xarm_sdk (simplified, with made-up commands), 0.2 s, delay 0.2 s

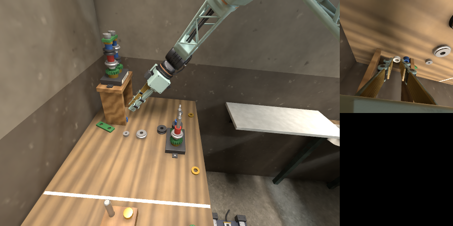R 976 305 72, 19 60 -78, -96 28 -1, 27. Base. Camera 301 462 566, 68 -39 -62, -44 -89 8
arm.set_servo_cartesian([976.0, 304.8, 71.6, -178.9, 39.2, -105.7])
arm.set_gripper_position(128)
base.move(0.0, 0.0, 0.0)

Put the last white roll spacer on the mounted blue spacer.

arm.set_servo_cartesian([926.3, 270.0, 124.6, -179.7, 38.8, -88.8])
arm.set_gripper_position(68)
base.move(0.0, 0.1, 0.0)
